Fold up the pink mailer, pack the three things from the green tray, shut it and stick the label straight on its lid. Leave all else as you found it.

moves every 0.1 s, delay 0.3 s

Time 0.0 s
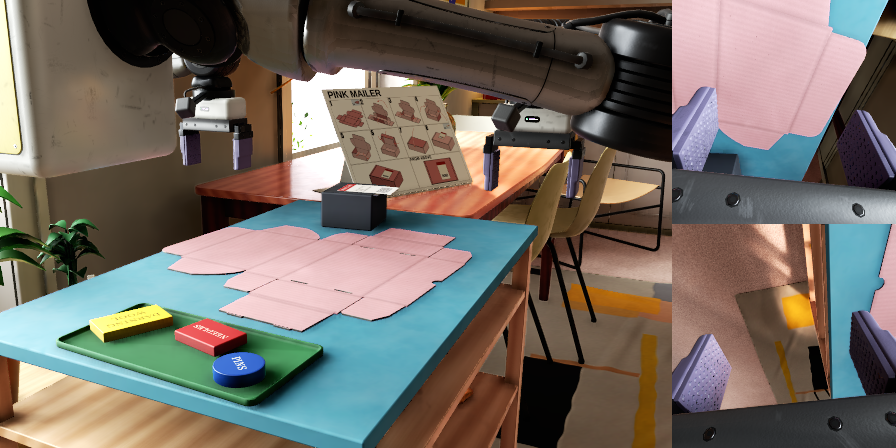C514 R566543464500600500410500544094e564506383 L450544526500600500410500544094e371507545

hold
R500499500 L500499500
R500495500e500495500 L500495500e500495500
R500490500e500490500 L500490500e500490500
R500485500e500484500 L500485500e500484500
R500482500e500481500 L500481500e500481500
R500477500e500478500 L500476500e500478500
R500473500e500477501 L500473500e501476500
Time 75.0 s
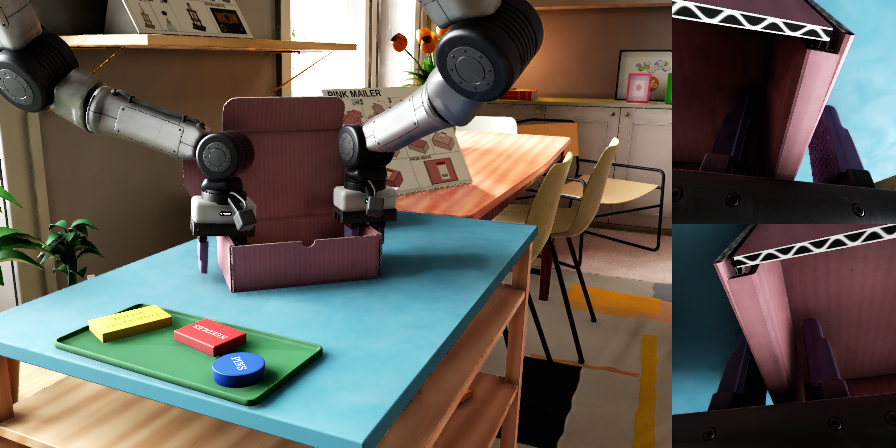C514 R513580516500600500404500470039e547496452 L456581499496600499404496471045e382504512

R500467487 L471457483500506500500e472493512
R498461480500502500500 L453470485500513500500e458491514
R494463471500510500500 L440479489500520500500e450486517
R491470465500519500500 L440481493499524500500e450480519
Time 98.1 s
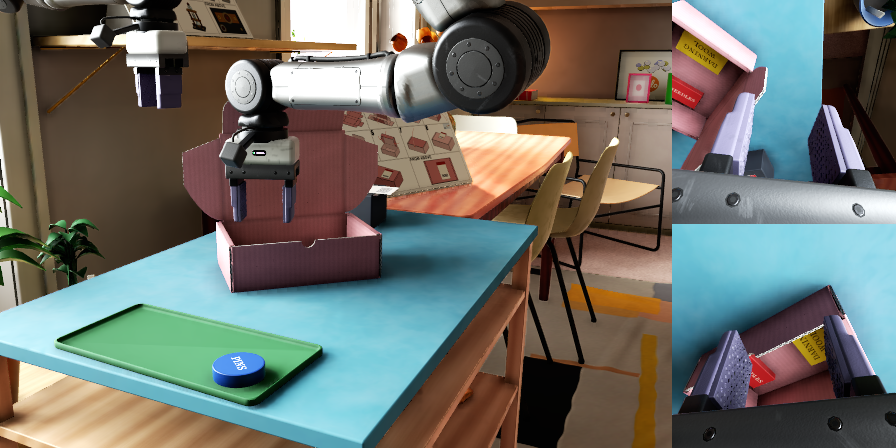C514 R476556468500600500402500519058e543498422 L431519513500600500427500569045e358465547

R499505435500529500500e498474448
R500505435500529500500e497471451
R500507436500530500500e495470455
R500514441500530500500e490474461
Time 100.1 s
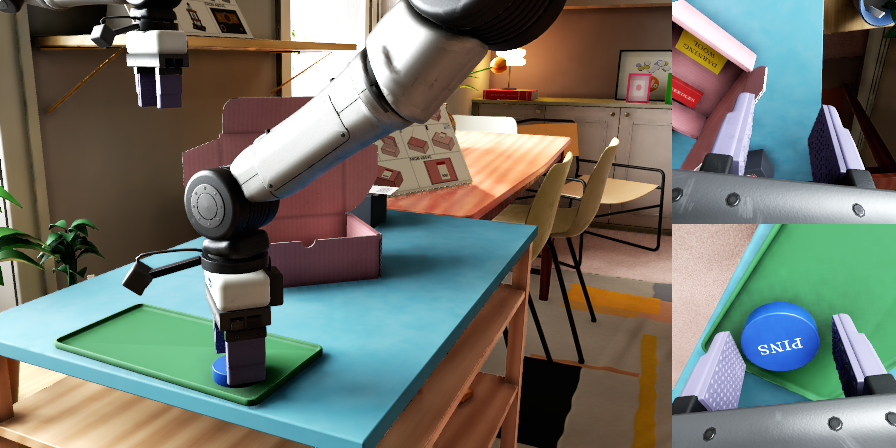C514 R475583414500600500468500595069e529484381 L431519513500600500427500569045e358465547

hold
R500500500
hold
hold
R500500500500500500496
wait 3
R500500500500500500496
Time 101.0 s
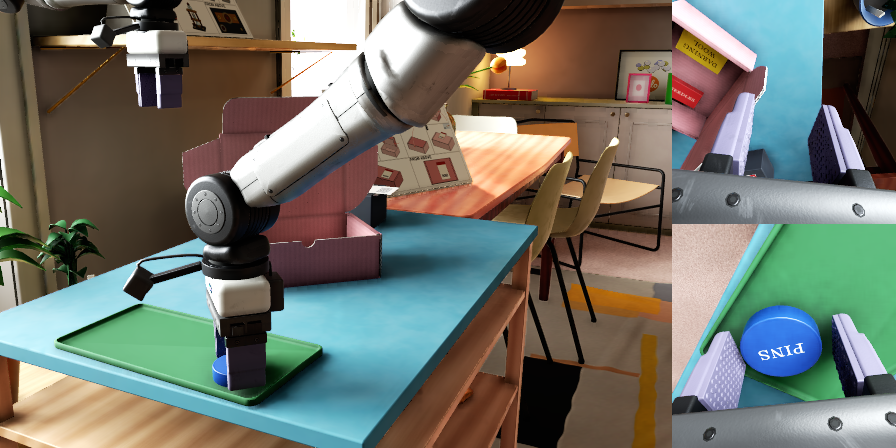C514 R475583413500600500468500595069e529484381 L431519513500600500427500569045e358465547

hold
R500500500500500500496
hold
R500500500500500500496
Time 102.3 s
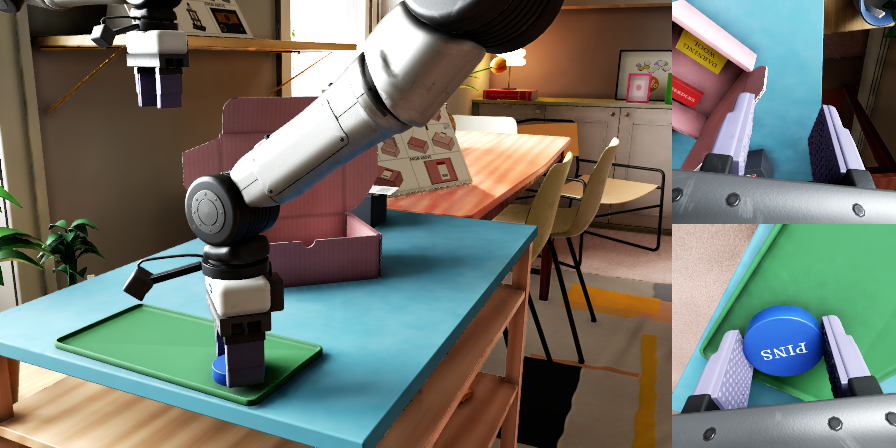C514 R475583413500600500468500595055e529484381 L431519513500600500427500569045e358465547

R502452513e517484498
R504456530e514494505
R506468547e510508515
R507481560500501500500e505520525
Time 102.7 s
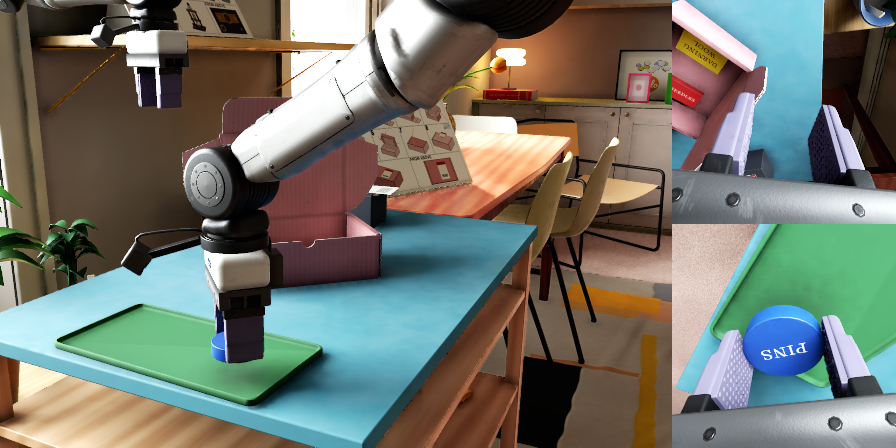C514 R475571415500600500468500595055e535478380 L431519513500600500427500569045e358465547

R508491564e500526530
R508496564e497529533
R508496565e496529536
R508495565501501500500e494528539
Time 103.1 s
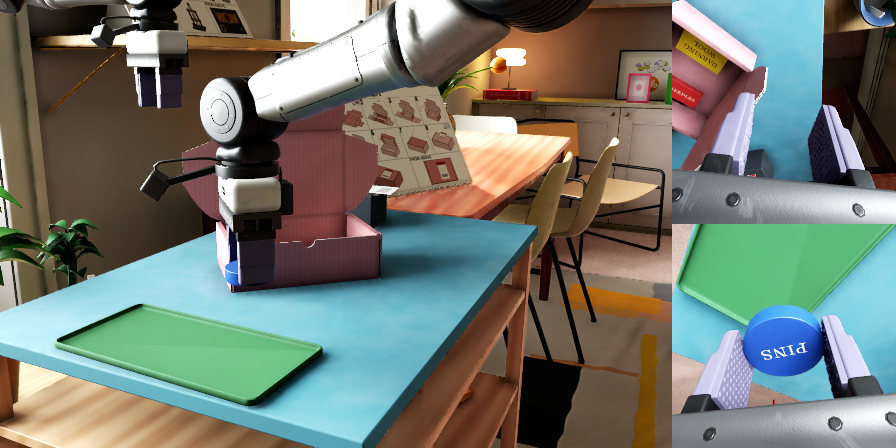C514 R478559434500600500469500595055e537485389 L431519513500600500427500569045e358465547

R509496565e494527541
R508496564e493525543
R508496564e492523546
R508497564500501500500e491520547
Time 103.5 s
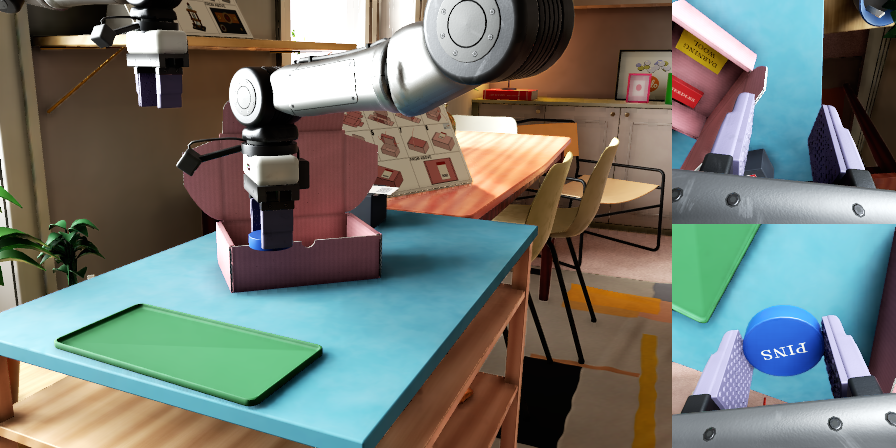C514 R481557461500600500470500595055e535496404 L431519513500600500427500569045e358465547

R508501562e490518547
R507514555e488514542
R505528544e487511534
R502533526
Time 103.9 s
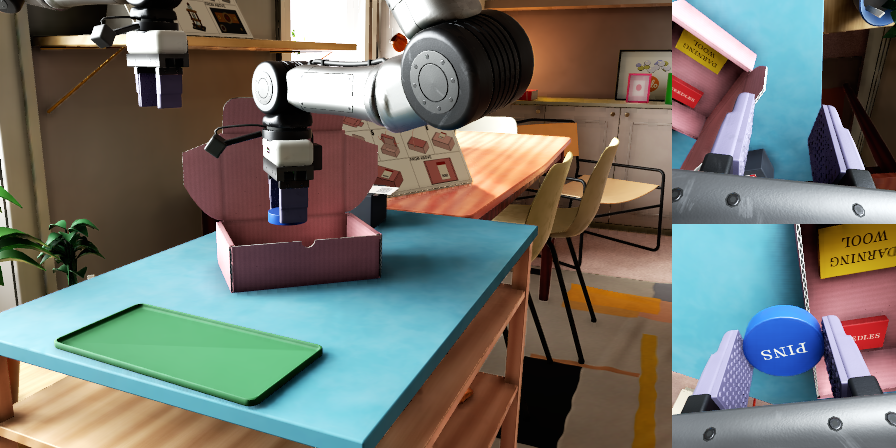C514 R485556488500600500471500596055e532505424 L431519513500600500427500569045e358465547

R501529512
R500518502
hold
hold
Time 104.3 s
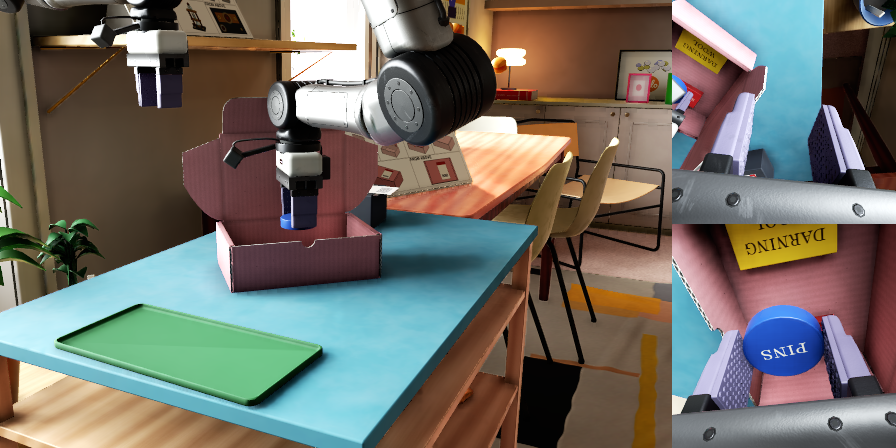C514 R486566504500600500471500596055e527509434 L431519513500600500427500569045e358465547

hold
hold
R500509501
R500517502
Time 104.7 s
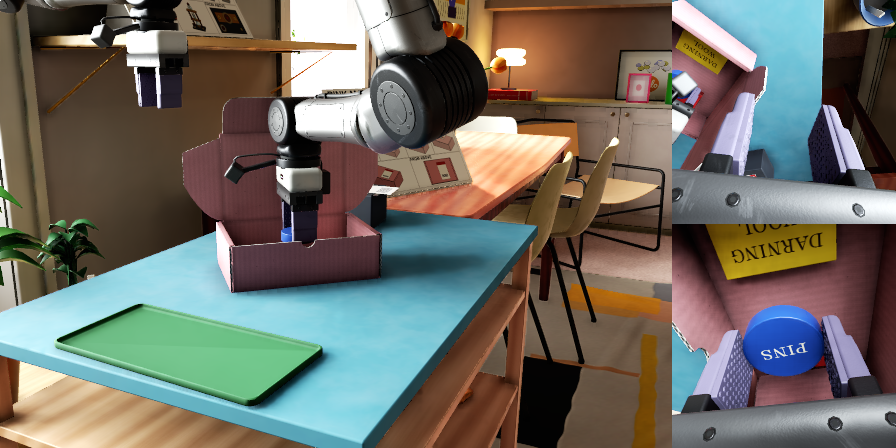C514 R486569504500600500471500596055e527509434 L431519513500600500427500569045e358465547

R499522502
R499523502
R500523502
R500520502
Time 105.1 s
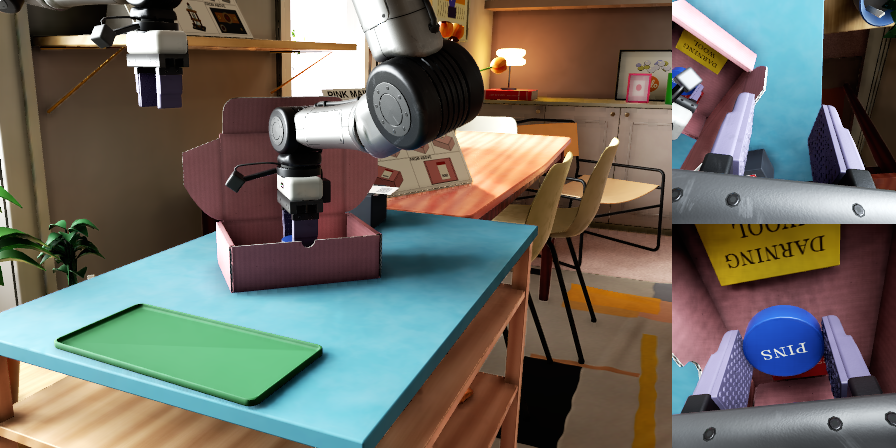C514 R486575504500600500471500596055e525510435 L431519513500600500427500569045e358465547

R500512501
hold
hold
R500501500500500500510
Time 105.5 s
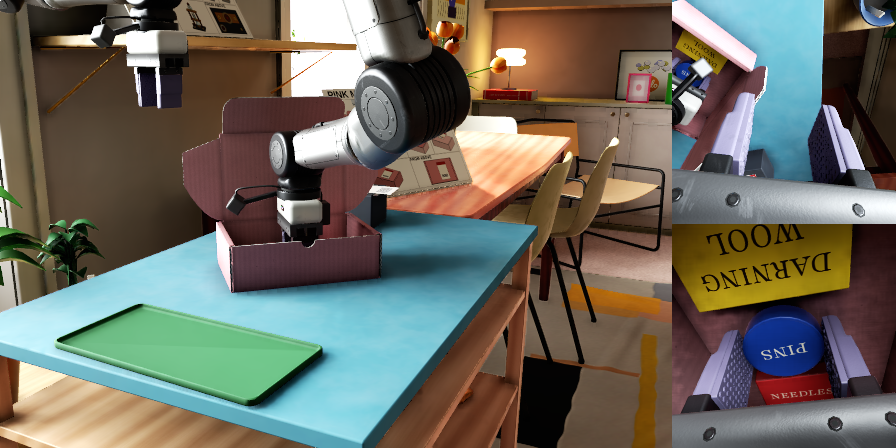C514 R486583505500600500471500596056e522511436 L431519513500600500427500569045e358465547

R500501500500500500509
hold
hold
hold
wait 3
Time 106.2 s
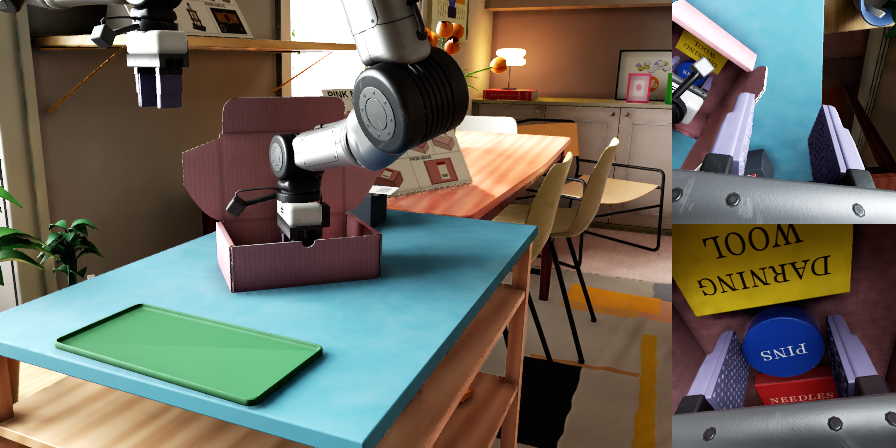C514 R486583505500600500471500596064e522511436 L431519513500600500427500569045e358465547

R500493499
R500486499
R501479499e510496498
R501474498
R501469498500497500500
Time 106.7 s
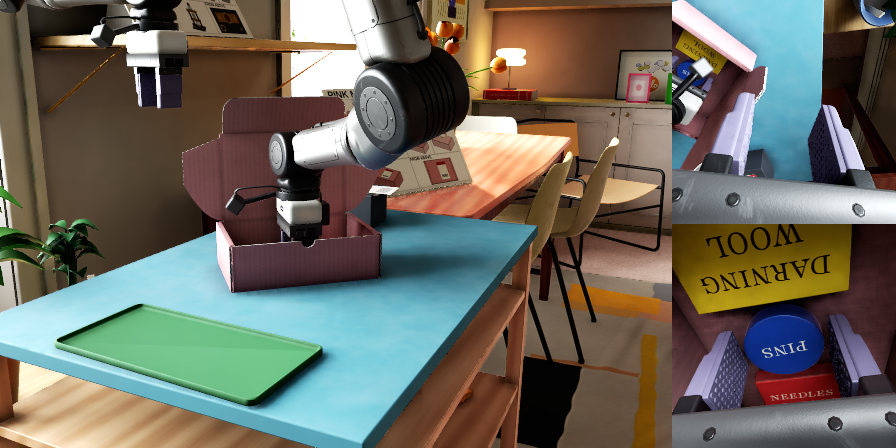C514 R486580505500600500471500596064e523511436 L431519513500600500427500569045e358465547

R500466496500493500500
R502465495500482500500
R505466492500472500500
R509471486499466500500
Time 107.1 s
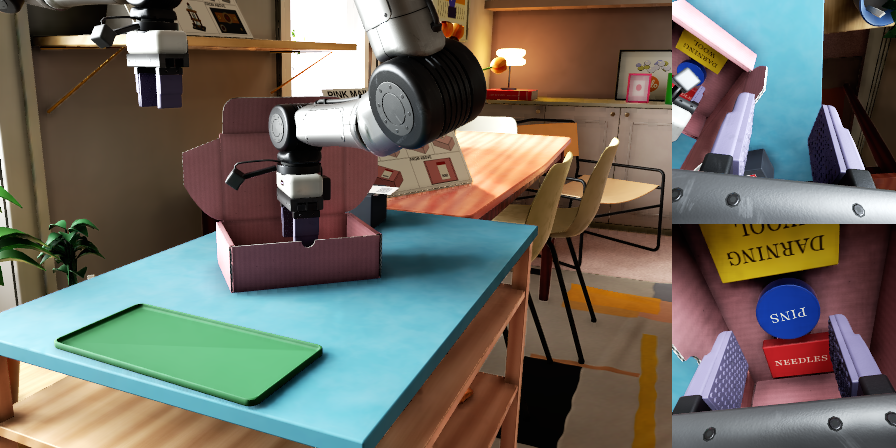C514 R486568504500600500467500594064e528509434 L431519513500600500427500569045e358465547

R512476480499465500500e538476501
R515483477500466500500
R516490478500466500500
R513495481499466500500
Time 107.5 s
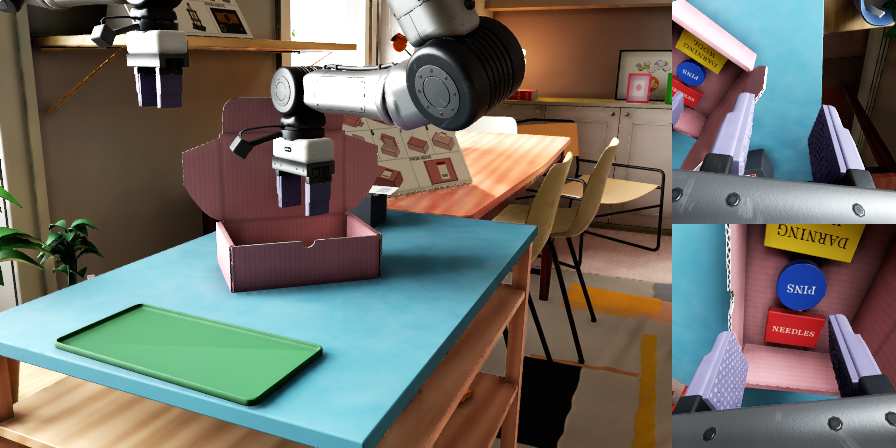C514 R489556498500600500429500571064e541501435 L431519513500600500427500569045e358465547

R509497486499468500500
R505499493500479500500
R502500497
hold
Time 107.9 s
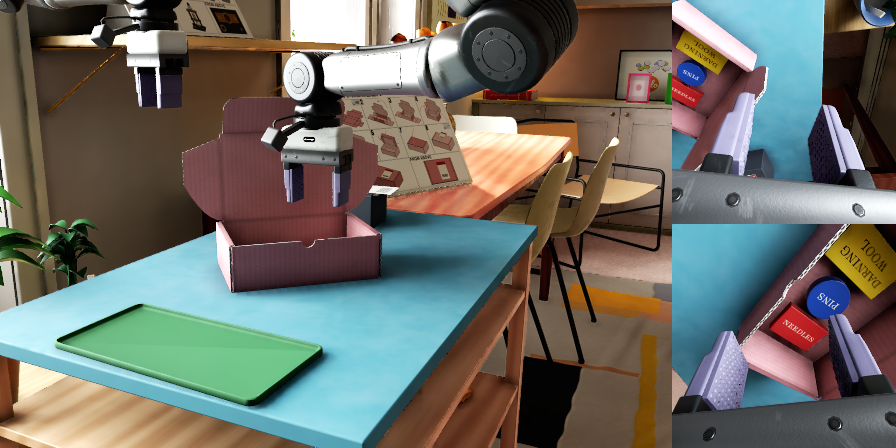C514 R495552490500600500405500530064e552492434 L431519513500600500427500569045e358465547

hold
R509497504499486503481 L499508500503509491500
R519493509499472507500 L499518499506519483500
R532489515499465508500 L502527500509523480500
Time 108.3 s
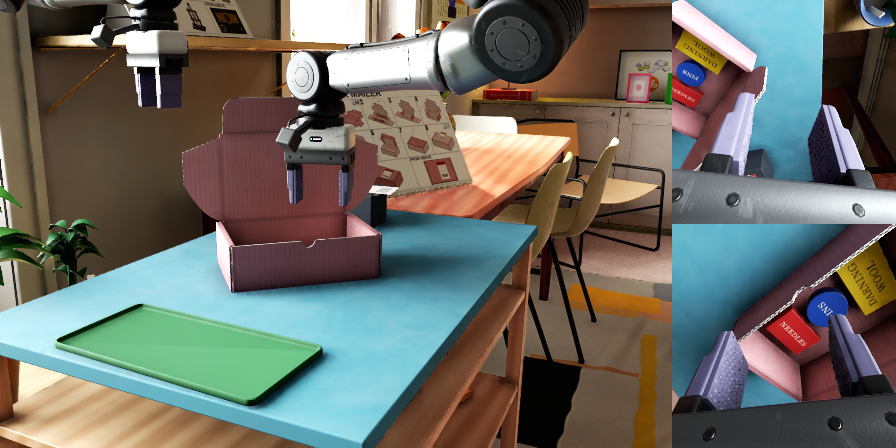C514 R495552490500600500403500522064e554491434 L431519513500600500427500569045e358465547

R539486517500465508500 L508530501510523480500
R544484519501464509500 L511528502512523481500e482509489
R545484520502464510500 L511521502513521482500e486507491
R544484521503465510500 L507511502509513488500
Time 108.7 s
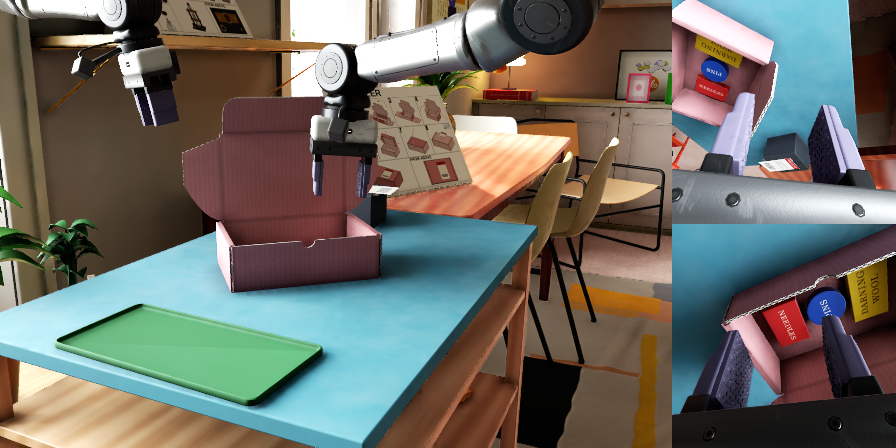C514 R507548495491600497403490478047e564479439 L432529513526596507451507587045e347469542

R543483522504465510500
R536480527505465510500
R527478534506465510500
R511477541507465511500
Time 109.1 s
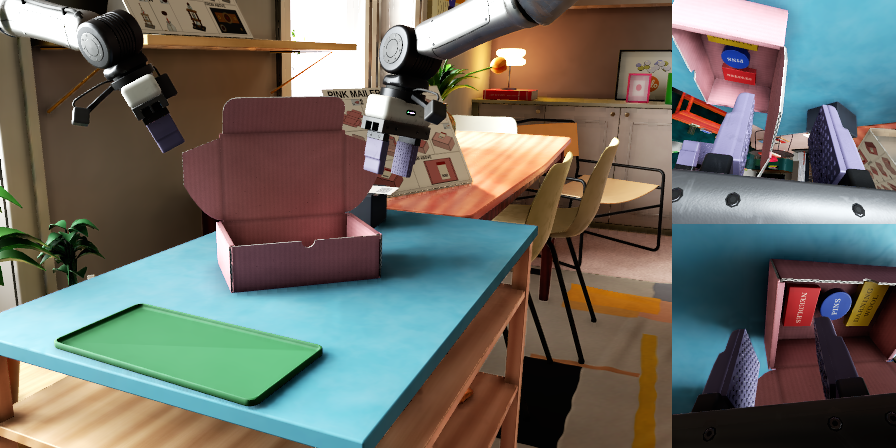C514 R525541503479598493428480434045e573465441 L435534513544589511471502596045e343471540

R497477544508465511500
R488477545509466511500
R484479545509466511500
R481487543510467512500
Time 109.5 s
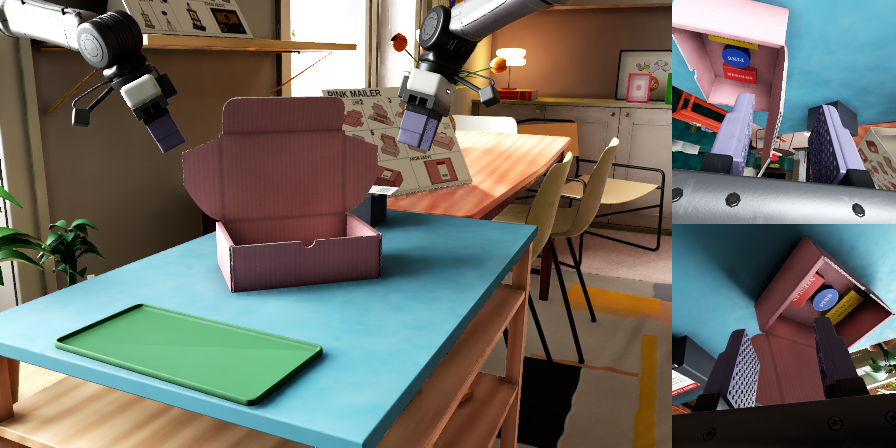C514 R531532519469594489472480406045e572464450 L435534513544589511471502596045e343471540

R477497539511469512500
R479510523508479508500
R484517508504490504500
R492514500
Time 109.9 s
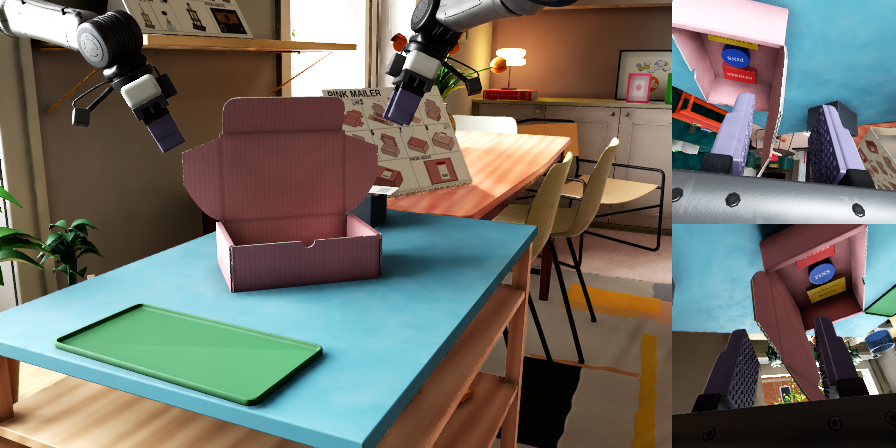C514 R524526537459590485520493402045e565470466 L435534513544589511471502596045e343471540

hold
hold
hold
R496510497 L505510501
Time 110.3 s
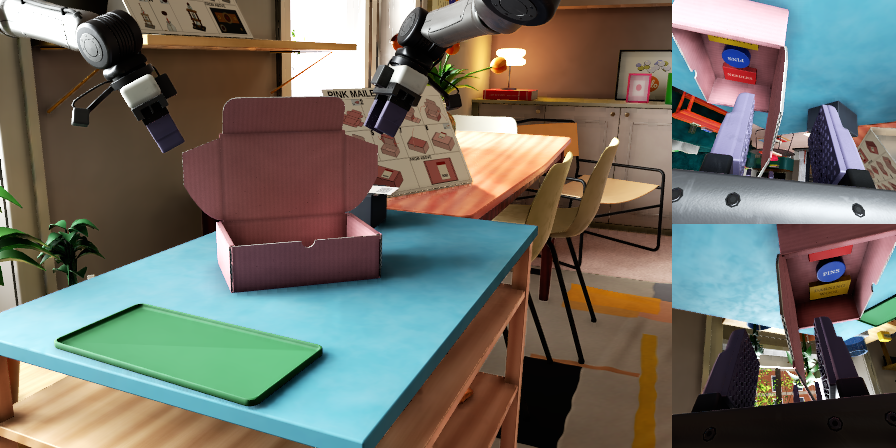C514 R519531539457589484529497404045e562474469 L435534513544589511471502596045e343471540

R491520496 L510520502
R488525495 L512524502
R489522496 L511522502
R493514497 L507514502
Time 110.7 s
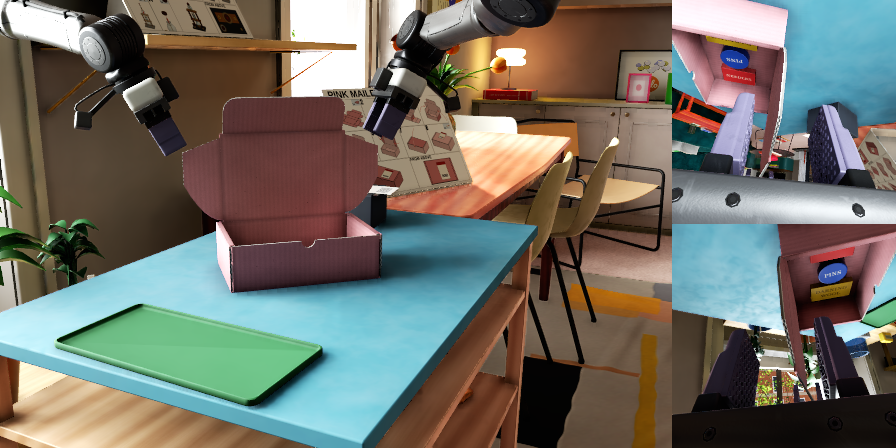C514 R518535538457589485529498404045e561475469 L437538514544589511471502596045e345473539

hold
hold
hold
R500500500500500500460 L500500500500500500460
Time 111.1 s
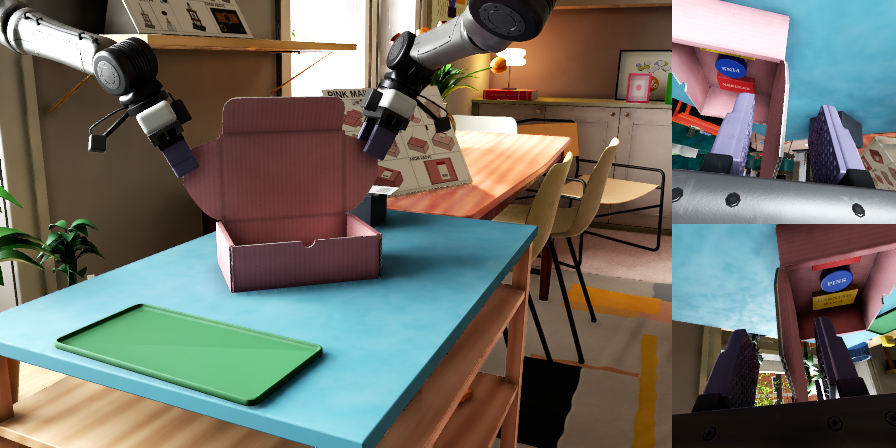C514 R515541537457589485529497404045e559478469 L441544514544589511471502596045e348476538

R500500500500500500460 L500500500500500500460
R500500500500500500460 L500500500500500500460
hold
R500500500500500500463 L500500500500500500464
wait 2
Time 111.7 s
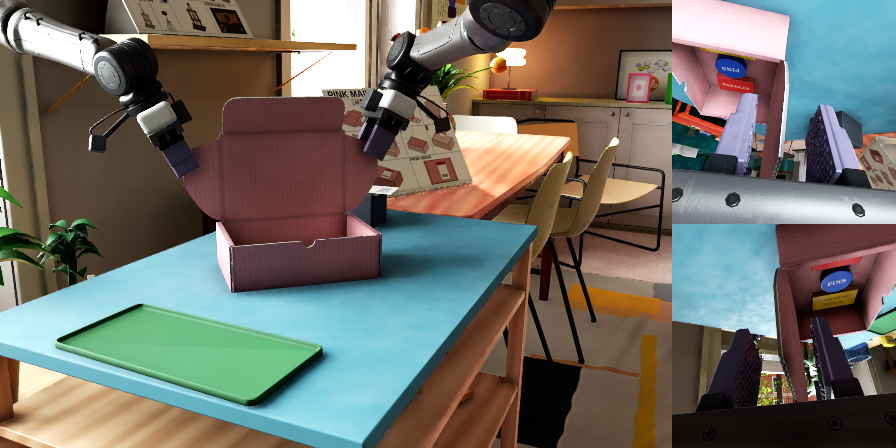C514 R515541537457589485529498404032e559478469 L440544514544589511471502596032e348476538

hold
hold
hold
hold
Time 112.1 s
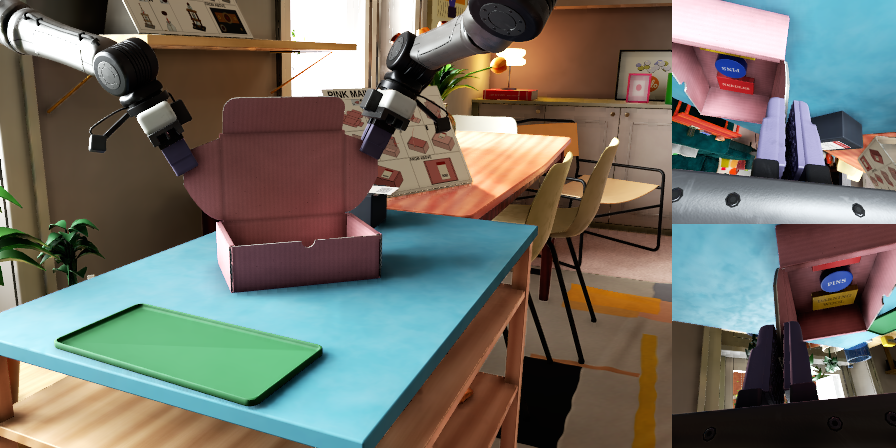C514 R515541537457589485529498404003e559478469 L440544514544589511471502596003e348476538

hold
R501500497500508500500 L501499496500492500500
R501500494501517499500 L503499492500483501500e504518487
R502500489501526499500 L507500487500474501500e510528480
R502500486501532499500 L509500486500468501500e516534475
R499500485501537499500 L512500486500462501500e524539470
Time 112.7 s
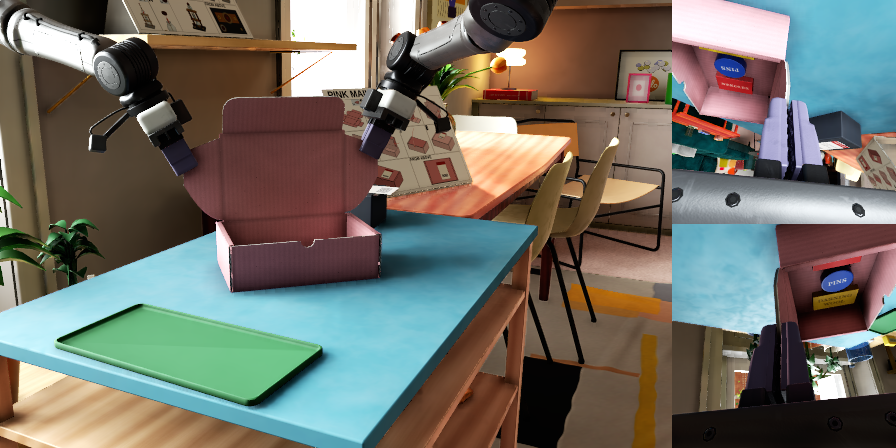C514 R515541537456589488522498402002e560478466 L441544514543589515464502593002e349480535

R497500484501541499500 L515500486500459501500e532540466
R495500484501543499500 L518500488500456501500e538538462
R492501484501544500500 L520500490501456501500e542534461
R490501487501542500500 L520500493501457501500e543527462
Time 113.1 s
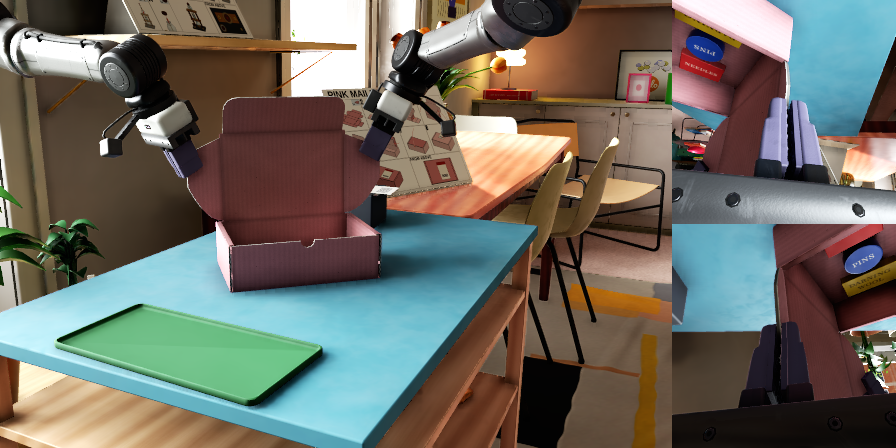C514 R515541531457589510475499403002e565477452 L444544508531589532425502566002e357495523

R489501489500540500500 L519500496500460501500e541521465
R490501492500532500500 L516500499500467500500e533514473
R492501495501523501500 L511500500500477500500
R495501498501513501500 L506500501500488500500
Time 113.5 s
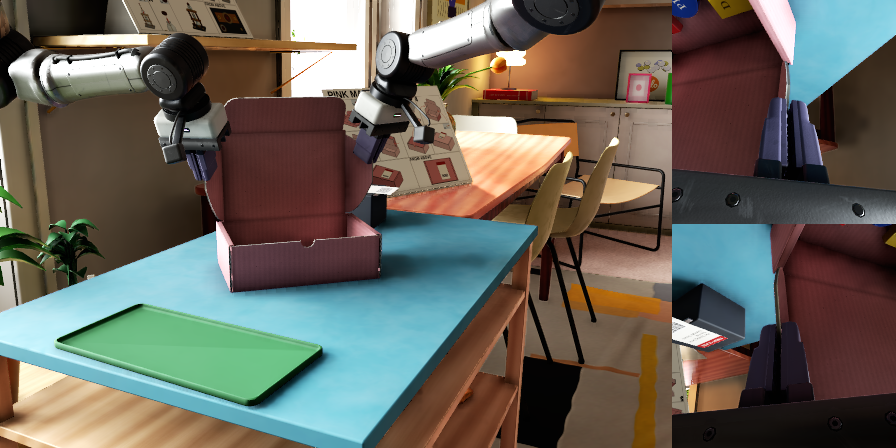C514 R512541525472589535423500436002e563480440 L452544504505589545400500510002e374507508

R498501500500505500500
hold
hold
L500500500500500500540
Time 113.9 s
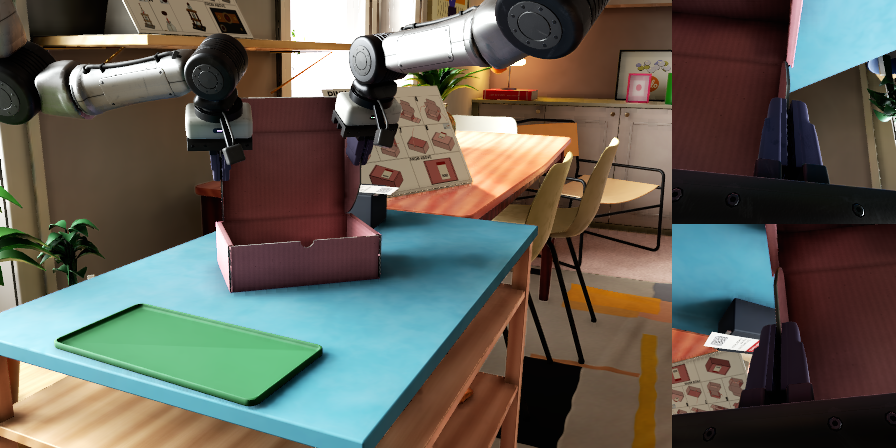C514 R509541523482589542408500461002e560484436 L456544504491589545402500481002e381509503

L500500500500500500540
L500500500500500500540
L500500500500500500540
L500500500500500500540
L500500500500500500534
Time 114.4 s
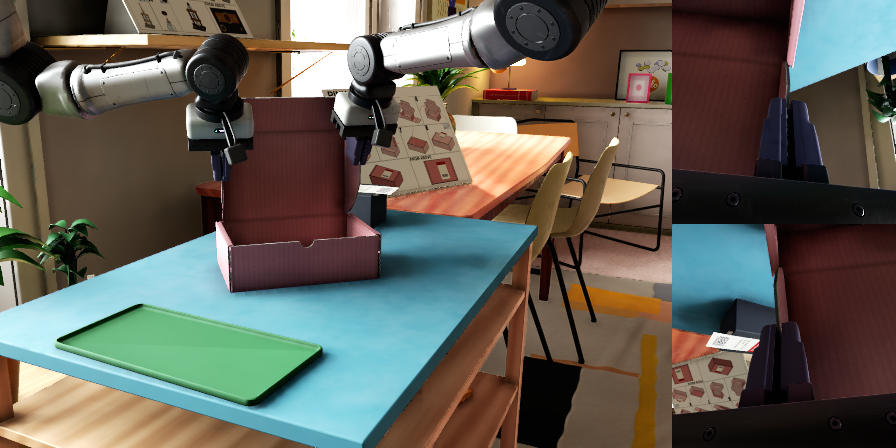C514 R509541523482589542408500461002e560484436 L456544504492589545402500481002e381509503

hold
hold
hold
hold
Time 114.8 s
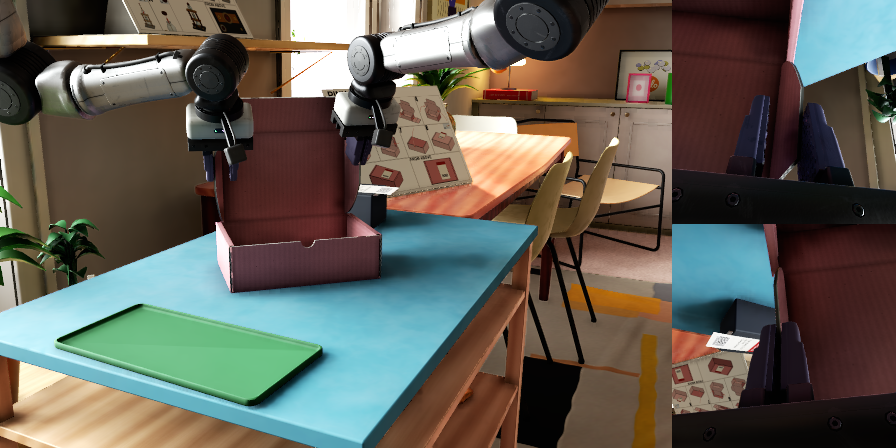C514 R509541523482589542408500461002e560484436 L456544504492589545402500481033e381509503

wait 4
L501500500500502500500
R499501500500502500500 L503500498499516500500
R499501500500504500500 L504500496499532500500
R498501499501505500500 L502501494499543501500e482484532
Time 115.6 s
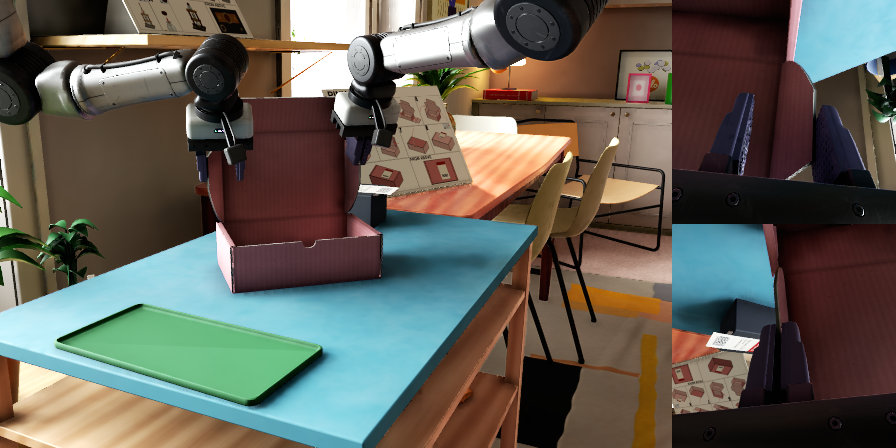C514 R509541523482589542408500461002e560484436 L456544504492589545402500482045e381509503

R498501497502505501500 L499501492499548501500e480479538
R498502496503505501500 L497501492499551500500e478475539
R498502495504504502500 L496501493498551500500e479472538
R499503494506504502500 L496502494498547501500e485471536
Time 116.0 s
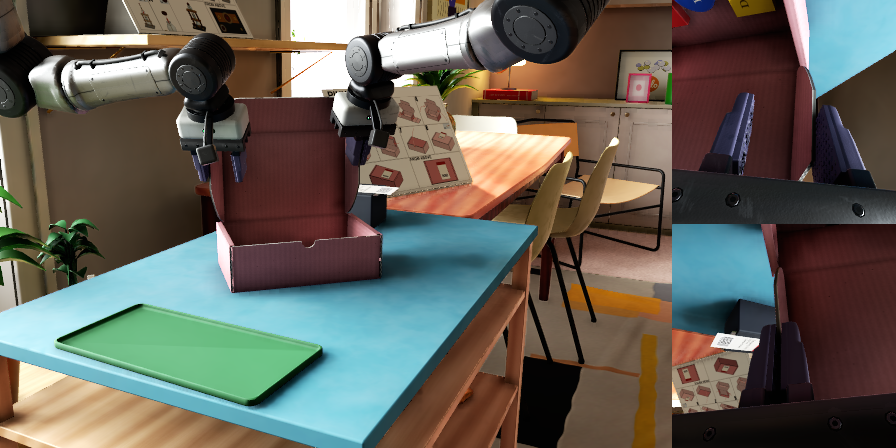C514 R509541523485589544406500466002e558485434 L457544502512590543404499528045e374503514

R500505492508504503500 L499504494499542500500e492472531
R501507489512505504500 L501506492499533500500
R501509487515507506500 L502507490499524500500
R502512485517505507500 L504510487499513500500
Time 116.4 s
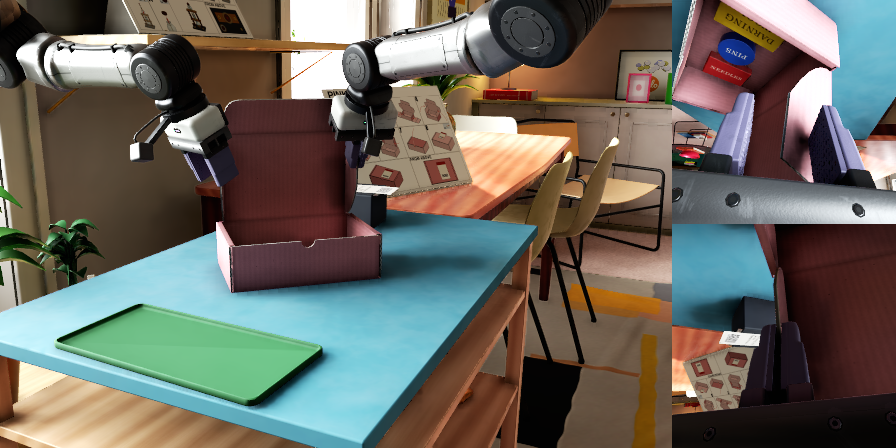C514 R509542521486585551404500473002e557486428 L455545499535591524444499583045e368492529

R503514484520502506500 L505512486
R504516484522499506500 L505515486500501500500
R504518485523498506500 L504516486
R503520486523497505500 L503518487
